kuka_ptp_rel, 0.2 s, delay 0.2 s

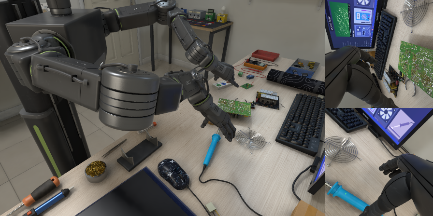R joints 95 35 -112 106 48 -70 111, 565 -121 110, 6 13 -99, 92 -40 0, 81, tips 13 -10 103, 18 89 104, 3 90 105, -11 90 102, -24 88 86. L joints 101 28 -116 98 38 -64 43, 632 129 166, 37 56 -74, -83 56 1, 61, tips 13 11 103, 13 -89 104, 5 -37 62, -8 -33 56, -18 -33 50. Torso joints 665. Base. Camera 423 -639 553, -7 82 -57, 100 8 -1

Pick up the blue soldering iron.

R: PTP_REL {A1 -0.04, A2 0.12, A3 -0.02, A4 -0.09, A5 0.00, A6 0.18, A7 -0.11}
L: PTP_REL {A1 -0.05, A2 -0.21, A3 0.02, A4 -0.22, A5 0.09, A6 -0.02, A7 -0.06}
L: GRIP(60.6)
SET_base({forward 0.5, left -0.1, turn_left 0.06})
